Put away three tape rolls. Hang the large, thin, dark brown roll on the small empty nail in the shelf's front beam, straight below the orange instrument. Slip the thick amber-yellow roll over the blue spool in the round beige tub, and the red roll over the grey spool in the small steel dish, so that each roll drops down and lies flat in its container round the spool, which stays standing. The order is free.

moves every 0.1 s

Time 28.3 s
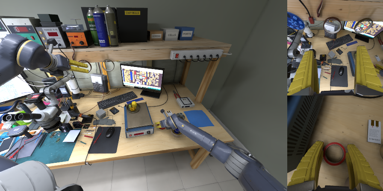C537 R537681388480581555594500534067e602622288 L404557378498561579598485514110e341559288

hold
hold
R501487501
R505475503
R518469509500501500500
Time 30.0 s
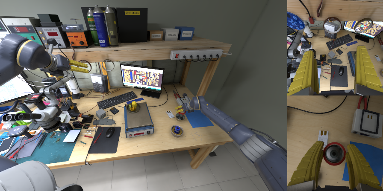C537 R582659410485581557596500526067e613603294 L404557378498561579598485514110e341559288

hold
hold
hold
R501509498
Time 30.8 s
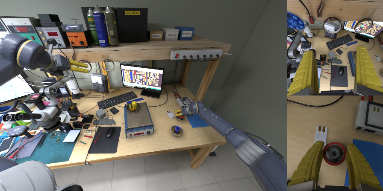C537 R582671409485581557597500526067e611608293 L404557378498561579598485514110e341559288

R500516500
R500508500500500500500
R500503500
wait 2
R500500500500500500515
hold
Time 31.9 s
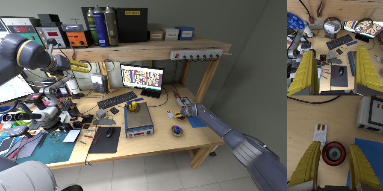C537 R582674409485581557597500526082e609610293 L404557378498561579598485514110e341559288

hold
hold
R500489500
R500477499
R502464497
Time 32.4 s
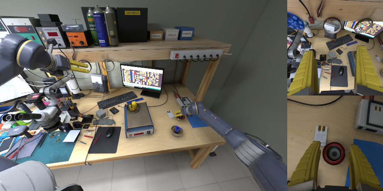C537 R582671409485581557597500526082e611608293 L404557378498561579598485514110e341559288

R502459493
R504457487
R504458482500500500528
R505463479
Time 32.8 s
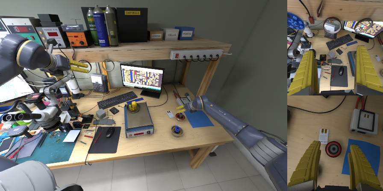C537 R583655405485581557597499526082e621600289 L404557378498561579598485514110e341560288

R505468480
R504477484
R503484490
R501492495
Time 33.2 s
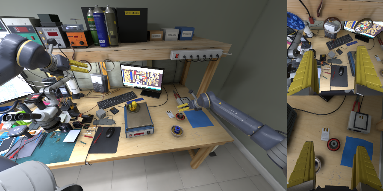C537 R585642398486581557597499526110e629595285 L404557378498561579598485514110e341560288

hold
hold
hold
hold
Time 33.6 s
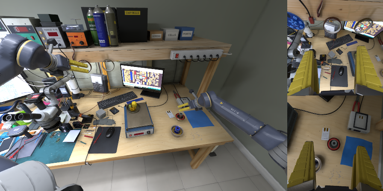C537 R585641397485581557597499526110e630595285 L404557378498561579598485514110e341559288

hold
hold
hold
hold
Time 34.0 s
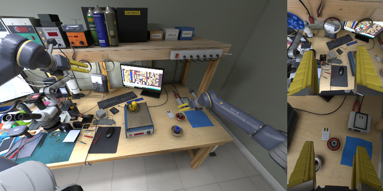C537 R585641397485581557597499526110e630595285 L404557378498561579598485514110e341559288

done
